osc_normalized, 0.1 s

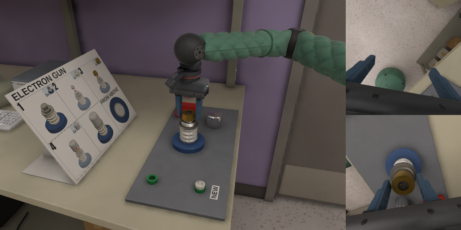R 526 -551 127, 0 0 -100, 85 -52 0, 52. L 903 -24 314, 0 0 -100, 0 -100 0, 110. Camera 647 201 557, -8 -87 -49, -99 10 -2

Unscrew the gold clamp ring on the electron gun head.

[0.002, 0.001, 0.004, -0.001, 0.003, -0.320, 0.05, 0.000, 0.000, 0.000, 0.000, 0.000, 0.000, -1.00]
